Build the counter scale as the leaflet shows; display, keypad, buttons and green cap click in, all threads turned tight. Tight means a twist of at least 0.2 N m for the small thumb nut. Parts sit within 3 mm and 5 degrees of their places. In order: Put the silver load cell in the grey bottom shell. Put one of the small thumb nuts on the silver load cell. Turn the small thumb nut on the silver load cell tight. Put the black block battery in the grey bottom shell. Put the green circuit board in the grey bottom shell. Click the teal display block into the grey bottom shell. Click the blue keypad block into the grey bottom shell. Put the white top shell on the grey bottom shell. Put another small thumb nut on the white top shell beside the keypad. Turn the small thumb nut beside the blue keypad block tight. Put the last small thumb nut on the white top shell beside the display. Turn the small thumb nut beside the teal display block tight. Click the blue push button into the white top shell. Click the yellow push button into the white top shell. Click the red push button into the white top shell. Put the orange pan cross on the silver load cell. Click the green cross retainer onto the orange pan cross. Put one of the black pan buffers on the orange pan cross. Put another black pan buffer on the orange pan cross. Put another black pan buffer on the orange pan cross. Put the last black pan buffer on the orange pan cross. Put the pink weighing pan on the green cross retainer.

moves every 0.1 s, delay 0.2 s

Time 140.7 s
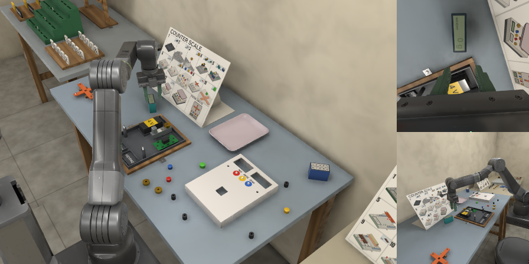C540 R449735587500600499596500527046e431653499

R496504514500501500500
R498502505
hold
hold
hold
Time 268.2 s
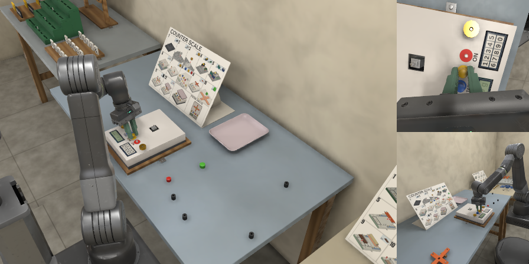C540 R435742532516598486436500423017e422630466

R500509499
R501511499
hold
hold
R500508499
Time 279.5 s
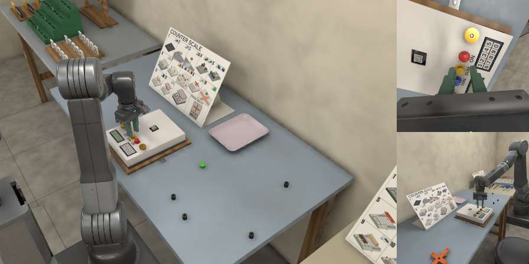C540 R434735532500600500451500413027e426624454

R461499545500467500500
R461500546500467501500
R461500546500468501500
R461500545501468501500
R461500545501468500500
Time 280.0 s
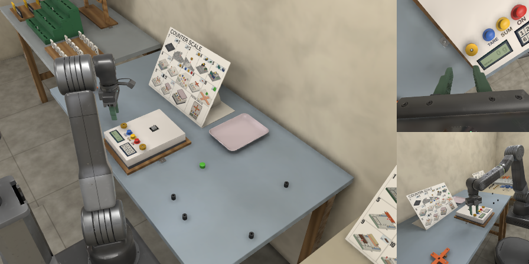C540 R413733556500600499508499400038e418633471

R462502544501469500500
R467507538500476501500
R475510529500484501500
R485511517501492500500
R493510507
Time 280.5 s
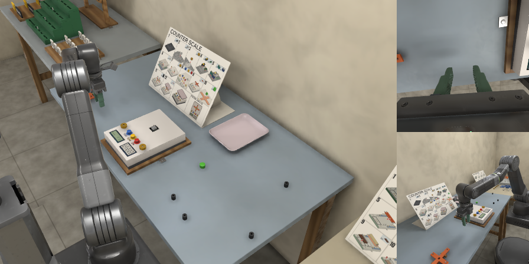C540 R393735579500600499557499418038e407648490

R498506502
hold
hold
hold
R501499499
hold
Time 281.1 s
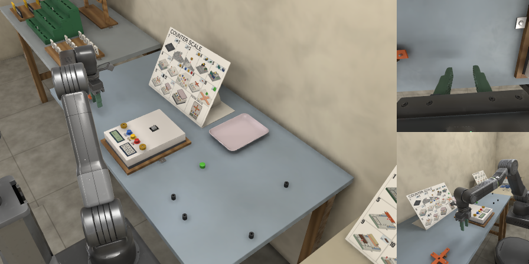C540 R390739582500600500560500420038e404653494

R502498498
hold
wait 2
B500501500
B500507500
B500519500
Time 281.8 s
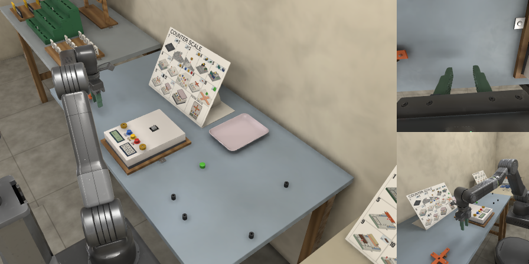C540 R391739582500600500560500420038e404652494

B501533500
B501546499
B501555499
B501560499
B501561500
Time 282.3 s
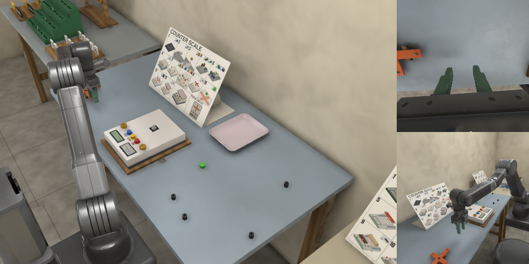C540 R383739592500600500560500420038e397653504

B501560500
B501556499
B501548499
B501537500
B501524500
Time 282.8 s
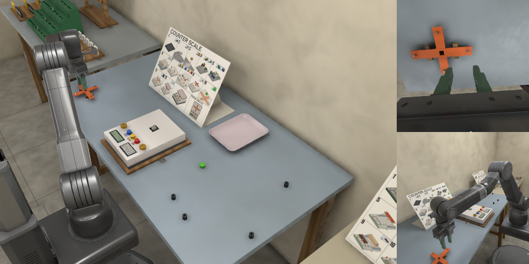C540 R365739618500600500560500420038e378652530

B500511500
hold
hold
hold
hold
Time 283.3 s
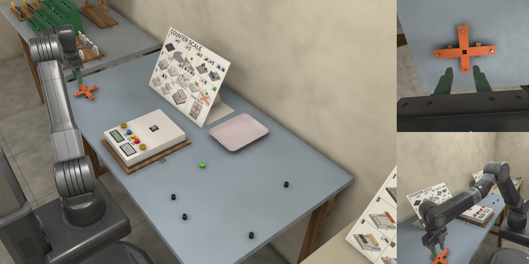C540 R359739627500600500560500420038e372652539

hold
hold
hold
R501516496500501500500
R501532494
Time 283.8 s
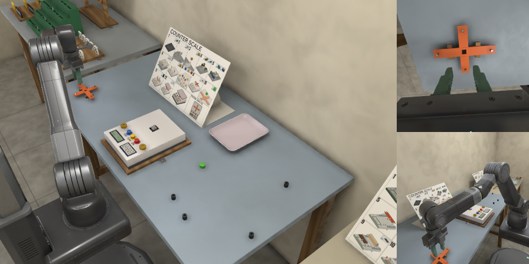C540 R359739627500600500560500420038e372653539

R500538495
R500531498
R501520499
R501509499
R500502499
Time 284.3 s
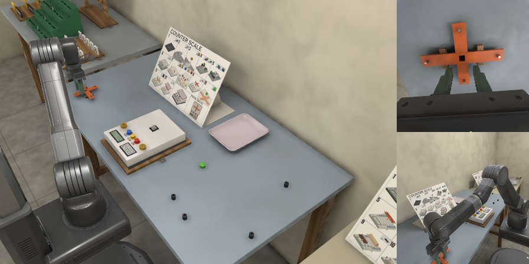C540 R359754626500600500559500419038e371656542

hold
R500501499500501501462
hold
R500501499500500500500
hold
hold
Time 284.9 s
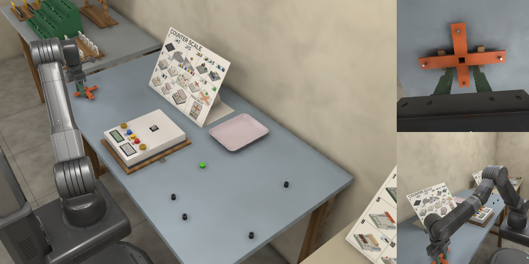C540 R359755626500600500559500419038e371656543

hold
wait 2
R501486499
R501471498
R506454494
R513447487
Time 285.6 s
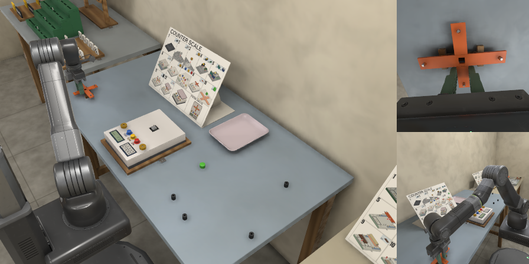C540 R359752626500600500559500419021e371656542

R526454475
R537470465
R544485459
R546495456
R547499455
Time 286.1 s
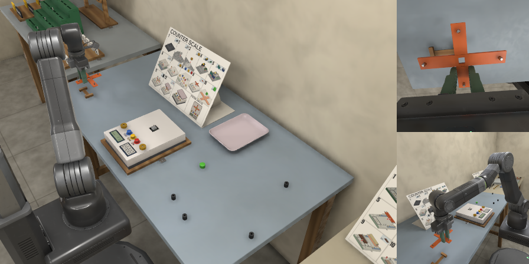C540 R371731614500600501559501419021e378642529

R547499455
R547499456
R547500455
R547500455499501500500
R547499455
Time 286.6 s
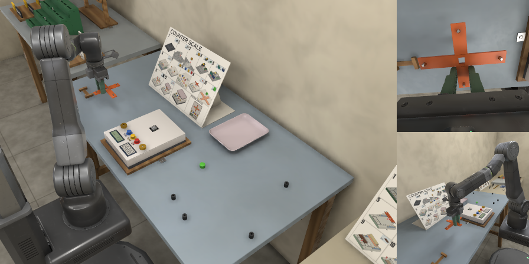C540 R396731591500600501559501419021e390629511

R547499456
R547499456500500499500
R547499456
R547499455
R547500455
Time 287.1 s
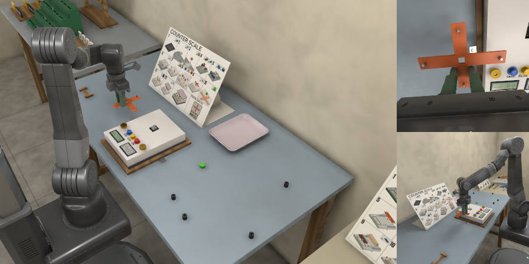C540 R422731568499600500558501419021e399623494

R546502457
R540506463
R532510471
R520511483
R509511492
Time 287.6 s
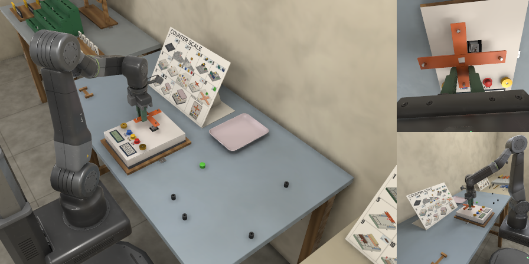C540 R444733546499600500558501419021e403621483

R503507497
hold
hold
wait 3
R499500500
hold
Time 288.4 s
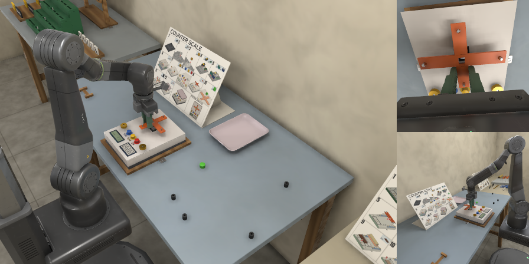C540 R448737543500600500558500419021e405621484

hold
hold
R500503499
R501506499501500499500
R501506500
R501505500
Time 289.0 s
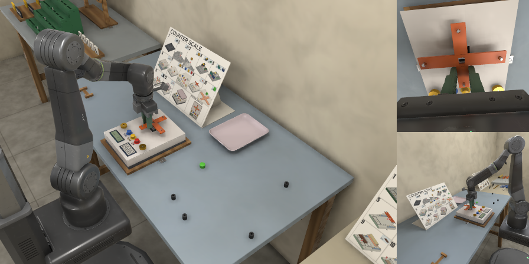C540 R448738543500600500558500419021e406621484

R500505499
R500505499
R500505500
R500505500
R500505499
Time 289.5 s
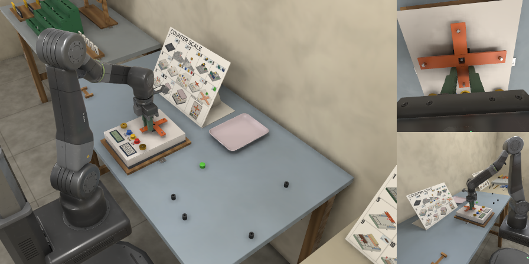C540 R449741543501600501558500419021e406621486

R500504499
hold
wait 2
R500500500
R500501500500500500510
hold
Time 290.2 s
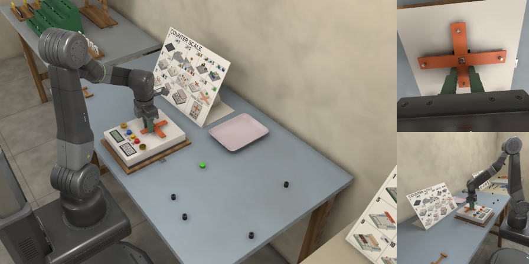C540 R449743543501600501558500419021e407622488

hold
hold
hold
hold
R499498499
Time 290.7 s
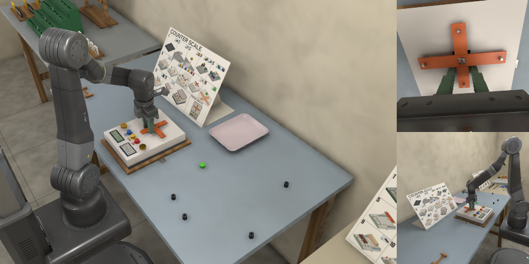C540 R449743543501600501558500419031e407622488

R499489499
R503478497
R517474487
R533476476500500500507
R544485469
R548494465
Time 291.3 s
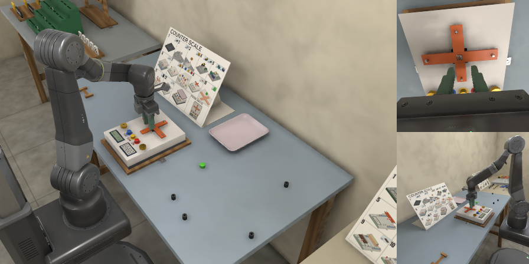C540 R451736541501600501558500419031e406621483

R549499464499500500500
R549500464
R550501465
R550502464
R548508465
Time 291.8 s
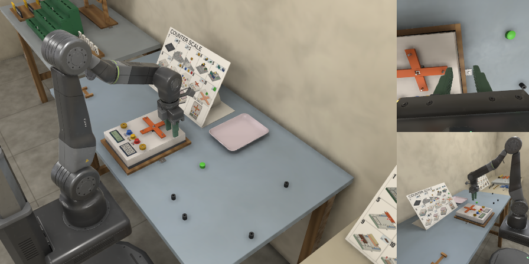C540 R476732524500600501558501419038e412621481

R544516468
R533526477
R520531485
R509526493
R503516497
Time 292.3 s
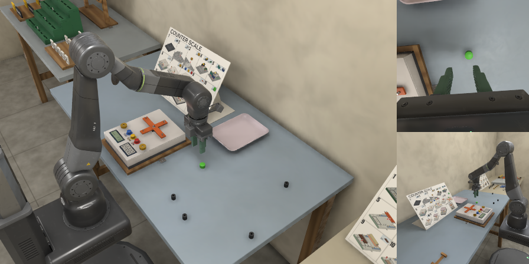C540 R500738507500600501558501419038e428625484

R500507500
hold
R498500500
hold
R499501500
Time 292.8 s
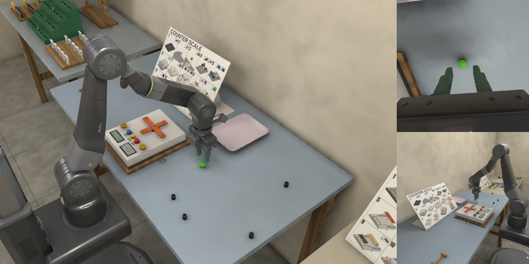C540 R502746506500600500558500419038e434628486

R499507500
R499515500
R499521500
R499523500
R499517499
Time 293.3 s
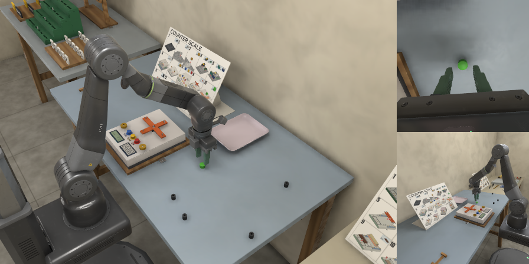C540 R502750506500600500558500419038e436628487

R499508499
R499502499
R499500500
hold
R499499500500500500462
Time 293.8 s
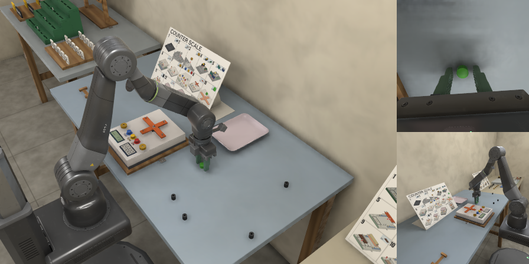C540 R502757505500600500558500419038e440631490

hold
hold
hold
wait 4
R499487500
R499471500
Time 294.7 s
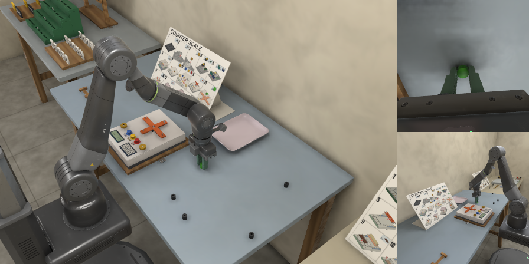C540 R502757506500600500558500419021e440631490

R496454502
R491446507
R479450518
R466462528
R457479536
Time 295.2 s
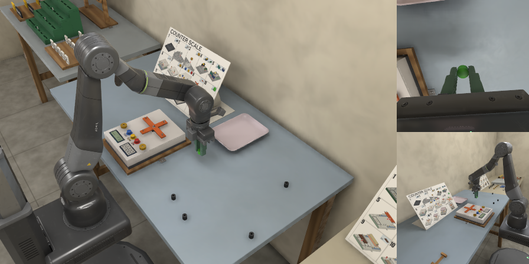C540 R499737508501600500558500419021e429626484

R453492539
R451499541
R451500541
R451502541
R452503540
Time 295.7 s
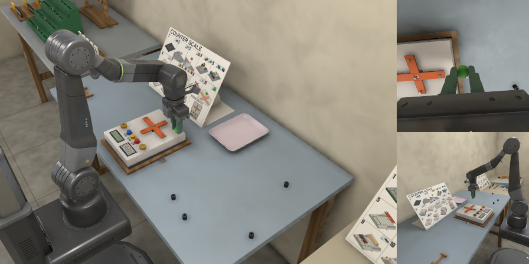C540 R476729527501600499558499419021e413621482

R459507535
R468511527
R480513517
R490512508
R497508502
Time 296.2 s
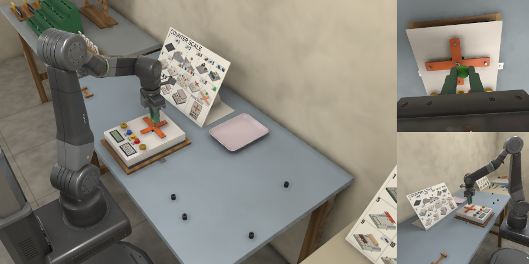C540 R455733545501600500558499419021e407621485

hold
hold
hold
R500503499
R500507499
R500507499
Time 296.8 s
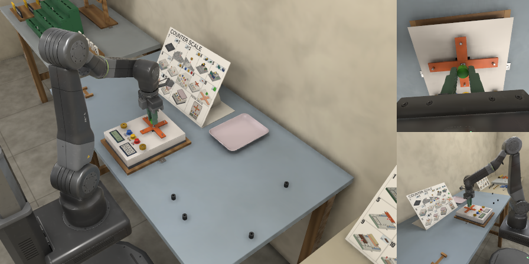C540 R453735546500600500558500419021e408622487

R500506500
R500505500
R500505500
hold
R500501499
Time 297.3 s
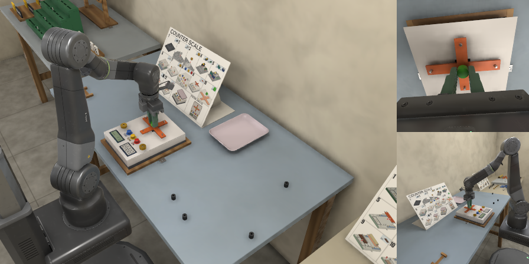C540 R453739546500600500558500419021e409622490

hold
hold
R500502500
R500505500
R500506500
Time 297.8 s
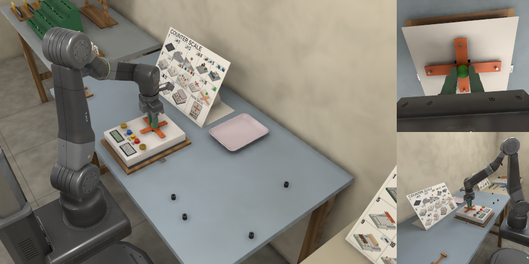C540 R453740546500600500558500419021e409622490

R500507500
R500510500
R500511500
R500512500
R500510500
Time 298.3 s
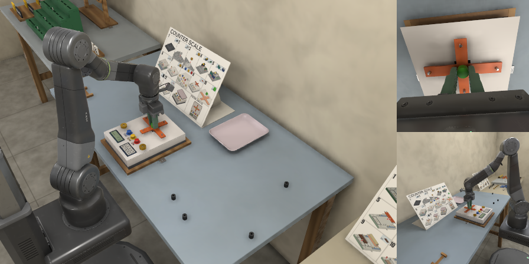C540 R453741546501600500558500419021e409623491

R500508500
R500505500
hold
hold
R500501500
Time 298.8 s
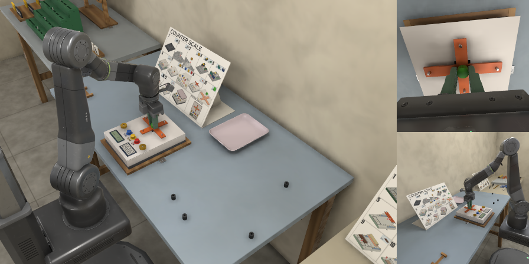C540 R453741546500600500558500419021e409623491

R500499500
R500498500
hold
hold
R500499500
R500500500500500500510
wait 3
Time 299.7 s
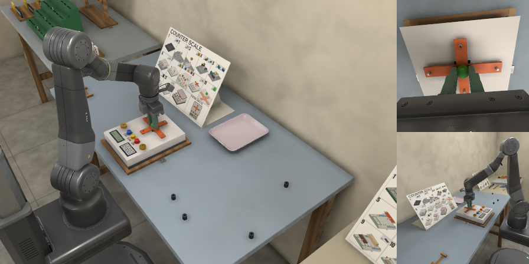C540 R453741546500600500558500419021e409623491

R500497499
R501487498
R506477496
R523476487
R542481476
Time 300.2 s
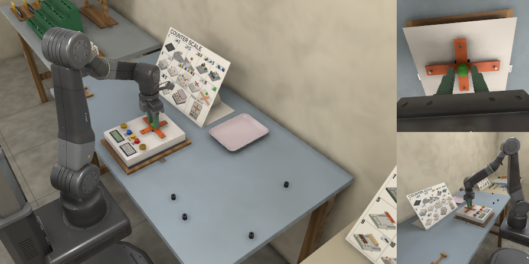C540 R454737546500600500558500419031e409622489

R554490470
R556497469
R557500469
R557500469
R557500469
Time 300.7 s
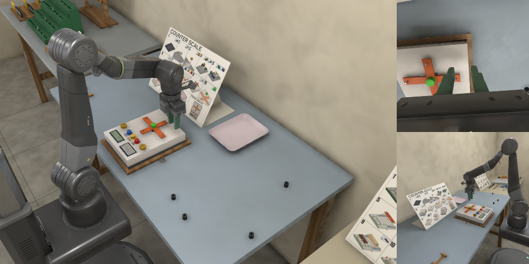C540 R478731533500600500558500419031e414622486

R556500469
R556500468
R556501468
R556501469
R556500469
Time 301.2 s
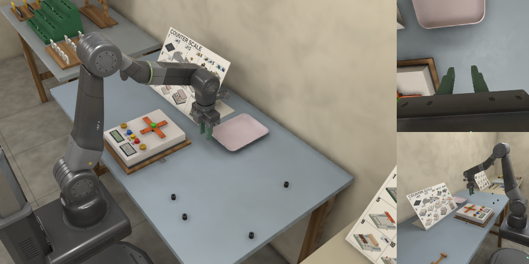C540 R508731517500600500558500419031e430627488

R556500469
R555500469
R555499469
R555499469
R555500470
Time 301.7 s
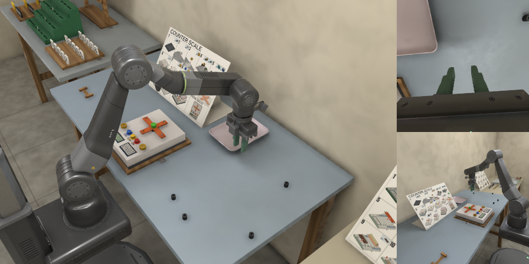C540 R538731501500600500558500419031e452636487

R555501470
R553507471
R549515473
R536525480
R522530488
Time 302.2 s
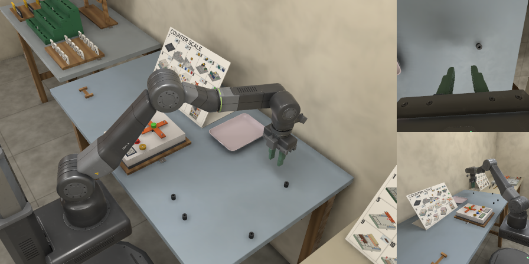C540 R568733485500600500558500419031e475654483

R509525495
R502517498
R499507500
R498501501500500500500
hold
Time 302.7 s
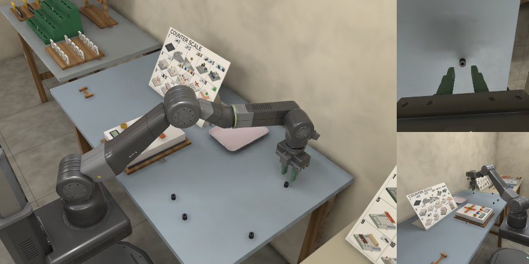C540 R577746480500600500558500419031e486667481

R499499500
R499500500
R499507500
R499514500
R499522500
R499525500
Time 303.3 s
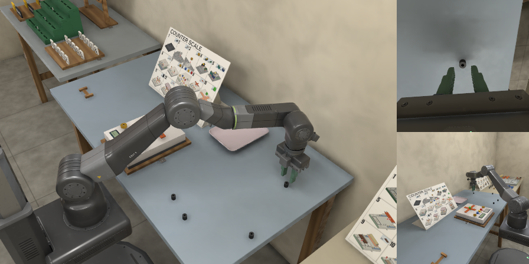C540 R577748480500600500558500419031e486668481

R499519500
R499508500
hold
hold
R499499500500500500469
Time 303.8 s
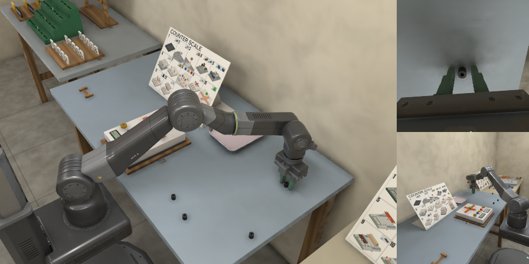C540 R577757480500600500558500419031e488671481

hold
hold
hold
hold
hold
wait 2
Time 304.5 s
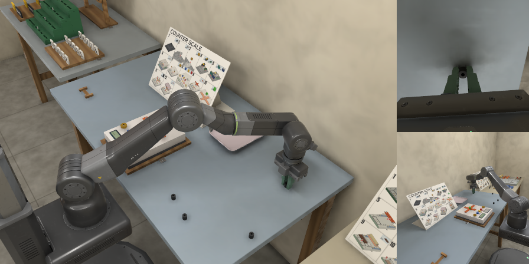C540 R577757480500600500558500419014e488671481

hold
R498499501
hold
R498498501
R498498500
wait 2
R499486500
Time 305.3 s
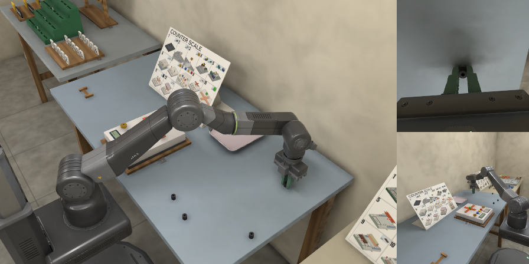C540 R577757480500600500558500419014e488671481

R497470501
R491454504
R481447508
R466455516
R452471523
R443487527
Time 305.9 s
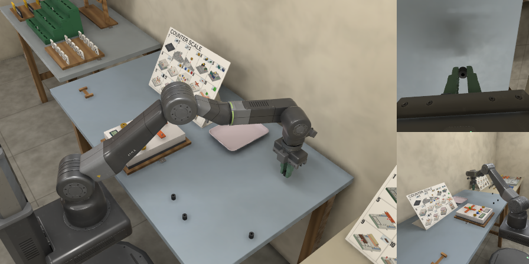C540 R573740482500600500558500419014e482662481

R441495527
R440499528
R440499528
R440499528
R441499527
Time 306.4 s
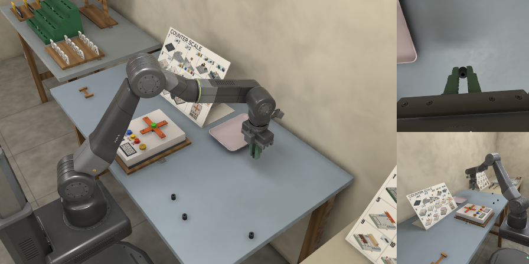C540 R545733495500600500558500419014e459640485

R441499527
R441499527
R440499528
R440499528
R441499527
